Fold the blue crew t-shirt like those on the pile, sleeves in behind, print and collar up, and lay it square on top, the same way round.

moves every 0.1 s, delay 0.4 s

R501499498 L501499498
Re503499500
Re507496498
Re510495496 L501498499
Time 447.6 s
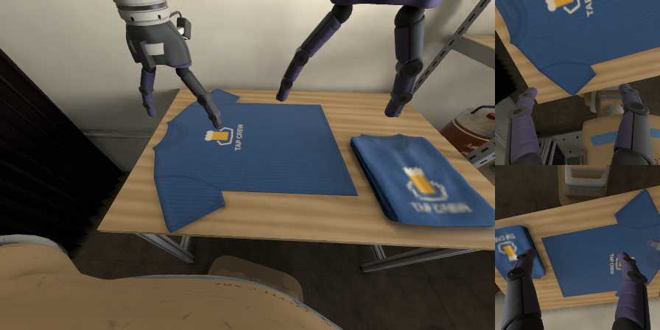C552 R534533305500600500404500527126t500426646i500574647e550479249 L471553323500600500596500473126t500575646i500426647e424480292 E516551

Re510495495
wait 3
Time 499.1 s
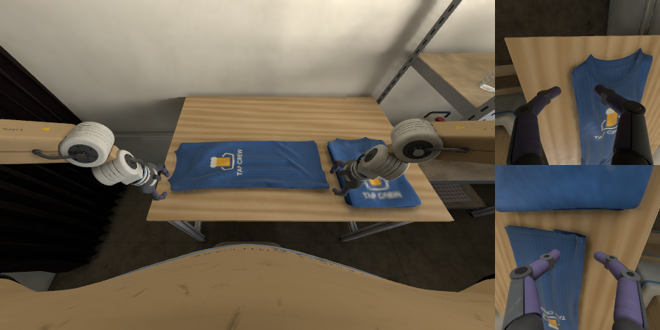C558 R585640322500596528499528404054t500464646i500535647e627544284 L427640319500596528501472596054t500535646i500465647e382544289 E500557

hold
hold
hold
B500498503
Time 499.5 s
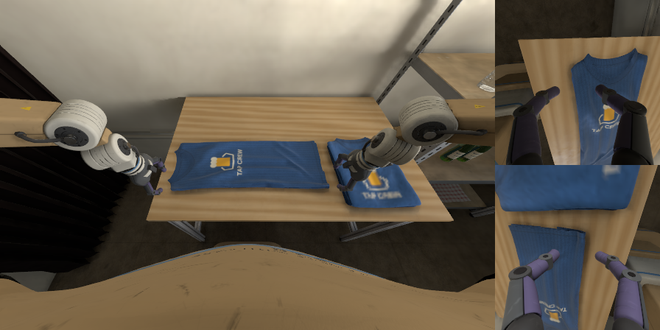C558 R584632322500598521499521402057t500463646i500536647e626537285 L427632320500598522501478598057t500537646i500464647e383537290 E500557

B501493513
B502487527
B504480540
B505474552
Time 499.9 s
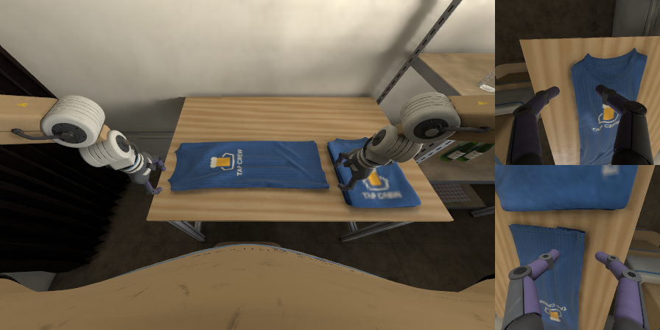C558 R584631322500598521499521402057t500463646i500536647e626537285 L427631320500598521501479598058t500537646i500463647e383536290 E500557

B506469562
B507465570
B508463573
B508463574
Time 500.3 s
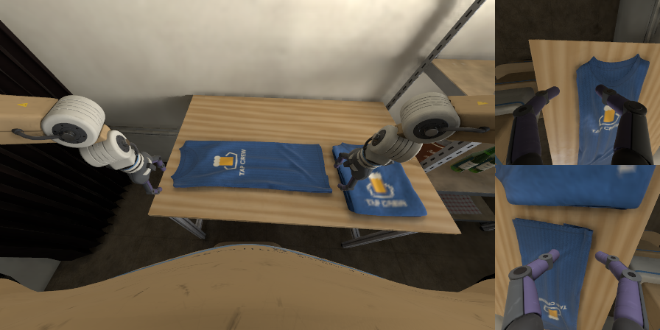C558 R585631322500598521499521402057t500463646i500536647e626537286 L428631320500598521501479598058t500537646i500463647e384536290 E500557

L500499499 B508464572
B507467566
B506471557
B505475549
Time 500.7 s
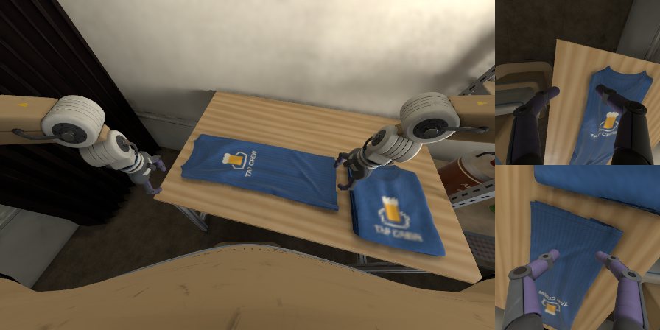C558 R584631322500598521499521402057t500463646i500536647e626537289 L427631320500598521501479598058t500537646i500463647e384536287 E500557

B503482536
B501489521
hold
hold
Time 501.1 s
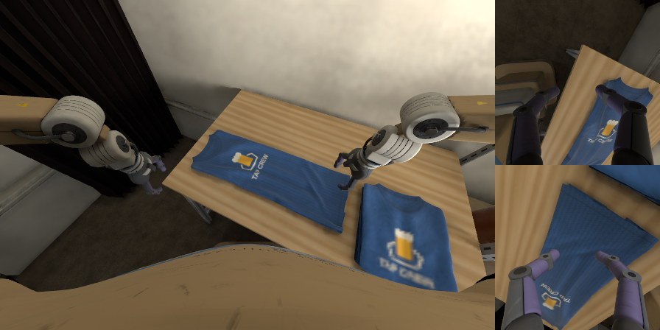C558 R584631322500598521499521402057t500463646i500536647e625537285 L427631320500598521501479598058t500537646i500463647e383536290 E500557

hold
R500499499
hold
hold
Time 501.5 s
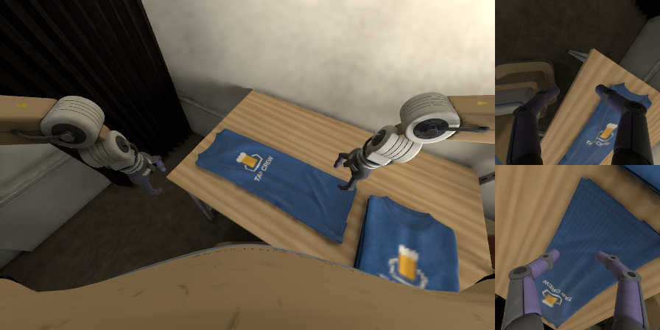C558 R584631322500598521499521402057t500463646i500536647e625537285 L427631320500598521501479598058t500537646i500463647e382536289 E500557

hold
hold
R495499503500498499500 L509499498500498499500
R490499507500496497500t500499500i500501500 L518499497500496498500t500501500
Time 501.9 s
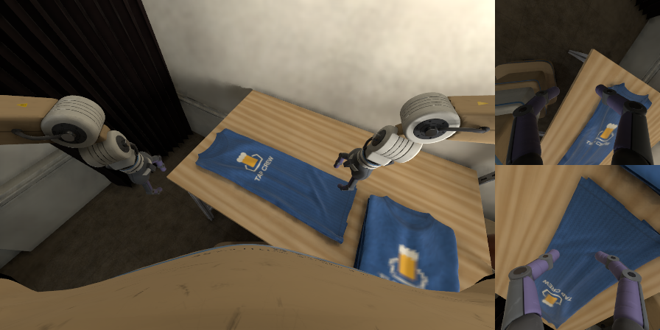C558 R584631322500598521499521402057t500463646i500536647e626537285 L427631320500598521501479598058t500537646i500463647e383536290 E500557

R486499510501494496500 L523499497500495497500
R485499511501493497500 L525499497501494497500
R483499512501493496500 L529499497501493496500
R483499512501492495500i500501500 L531499496500492496500i500499500
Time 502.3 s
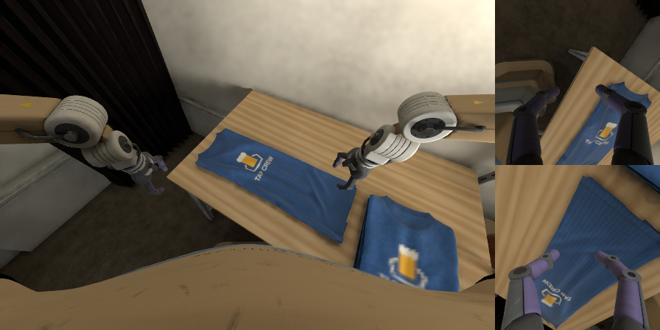C558 R583631323501598521501521402057t500463646i500536647e625537286 L430631320501598521498479598058t500537646i500463647e384536291 E500557

R482499514501491495500 L532500496500491495500
R481500515501491495500t500499500i500501500 L533500497500491495500t500501500
R481500514501491495500 L534500497500491495500i500499500e526503514
R481501514501490494500i500501500 L535500497501491495500t500501500e529502513
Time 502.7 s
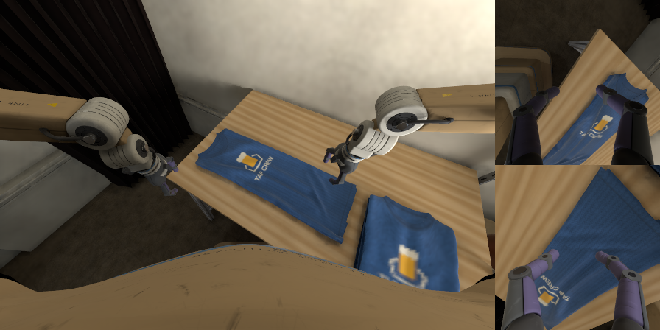C558 R577632329505597522513521403058t500462646i500537647e617537293 L442631319504598521488479597058t500538646i500463647e391538296 E500557

R481501515501489494500 L536501497501490494500i500499500
R481502516501489494500t500499500i500501500 L536501497501490494500t500501500i500499500
R482503515501489494500 L535502497501490494500
R482503515502489493500i500501500 L535502497500489494500i500499500
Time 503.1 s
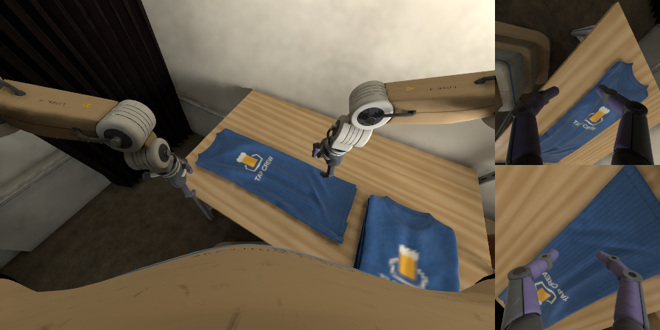C558 R569632335509597523528520406060t500461646i500538647e606536300 L456632317507597522473481594060t500538646i500462647e402539302 E500557

R483503514502489493500 L533503498500489494500i500499500
R483503515501488494500t500499500i500501500 L532503498501489494500t500501500
R484504514501488494500i500501500 L531503498501489494500i500499500
R486505513502488493500 L531504499501489494500i500499500
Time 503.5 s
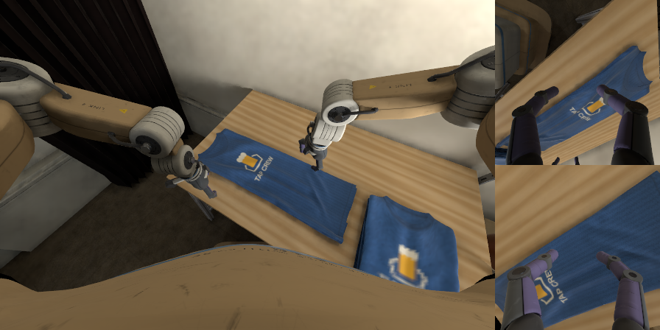C558 R561634343514596526545517412061t500461646i500538647e593538305 L472633317512596525457483589061t500539646i500462646e415543307 E500557

R487505513502489493500i500501500 L529505499501489494500
R488505512501489494500t500499500i500501500 L527505499501489494500t500501500i500499500
R488505511501489494500 L526505500501490494500
R490505511501489494500i500501500 L525505501501490494500i500499500e518508498
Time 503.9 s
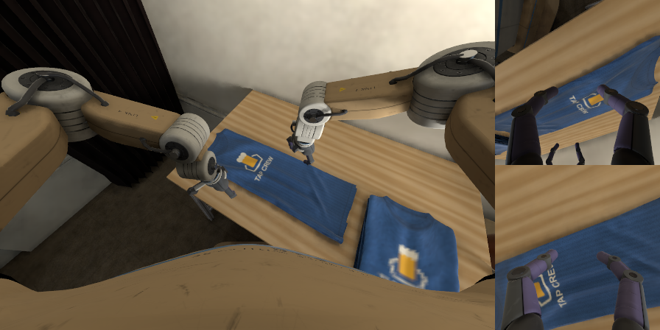C558 R554637350519594530561513422062t500460646i500539647e580540307 L486635316516595527441487580063t500540646i500461646e427547308 E500557

R490506510502489494500 L523506500500490494500
R491506509502490494500i500501500 L521506500501490494500
R493506508501491495500e485515497 L519506501501491495500
R494507507501492496500e488517497 L518506501501491495500t500501500i500499500
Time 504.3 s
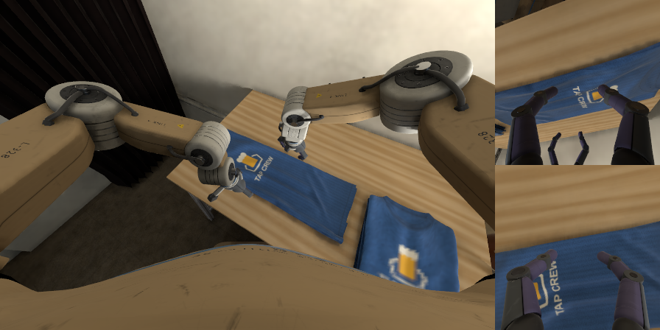C558 R549639355522592534573508432064t500459646i500540647e570543308 L497638317519593531430491570064t500541646i500460646e437552307 E500557

R495508507e490517496 L516507501501493496500
R496510506501498499500e490519495 L514509501500496498500
R497512504e489519494 L512512501500498499500
R498512504e487518494 L510514501
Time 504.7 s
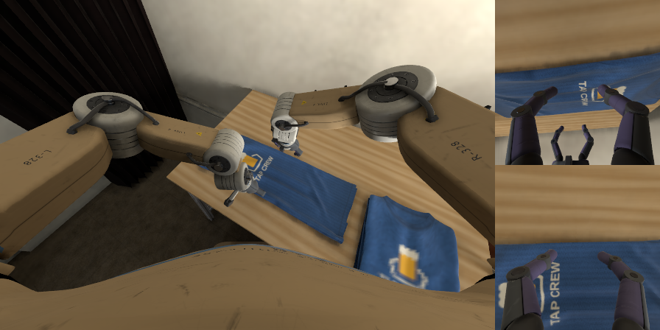C558 R546642360524589538583501444065t500459646i500540647e562547307 L507641318521592534419497559065t500541646i500460646e444556306 E500557

R498511503e488517493 L508515501
R499509502e490516494 L506513501
R499504500 L504507500
hold
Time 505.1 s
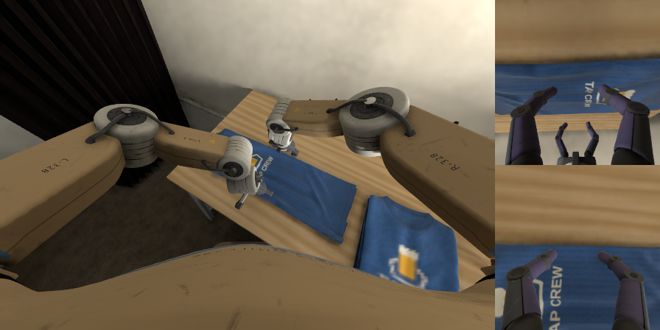C558 R544648364525588540585500448065t500459646i500540647e558554305 L514647319522591536415500553066t500542646i500459646e449560303 E500557

hold
hold
hold
hold
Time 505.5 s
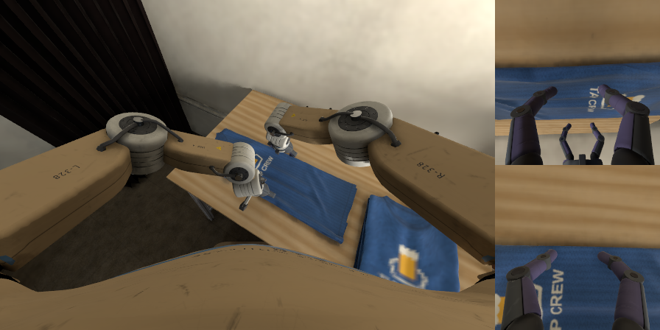C558 R543652365525588540585500448065t500459646i500540647e555559302 L516652319522591536415500553066t500542646i500459646e452563302 E500557

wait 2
R501497497
hold
R501498498
hold
R500500498 L500500499
R500502497 L500503498
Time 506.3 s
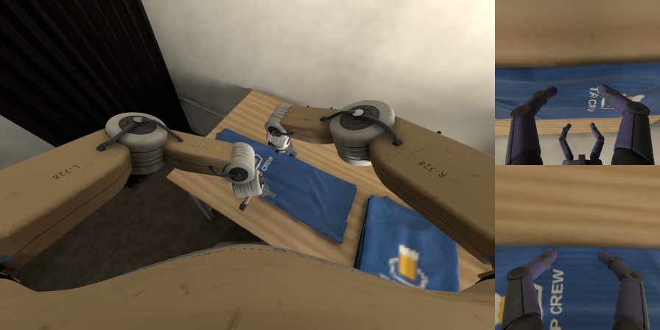C558 R543651365525588540585500448065t500459646i500540647e555559303 L516652319522591536415500553066t500542646i500459646e452563302 E500557

R500504496 L500505498
R501506496 L501506498
R501507496 L501508498
R500508496 L501508498
R500507497 L500507499
